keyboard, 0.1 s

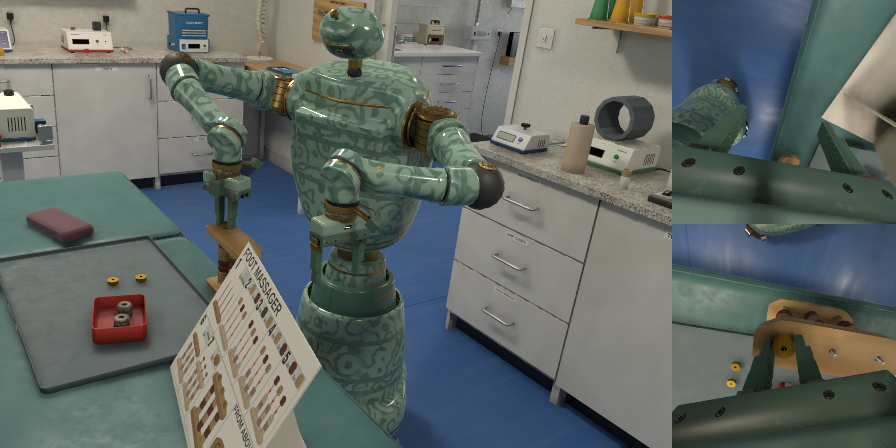R -217 588 1429, 0 100 1, 84 1 -55, 25. L 48 567 1158, 1 100 -1, -82 0 -57, 88. Base. Camera 1463, 3 37 93, 100 -8 0

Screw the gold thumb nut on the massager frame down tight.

R> d1 w1 z15
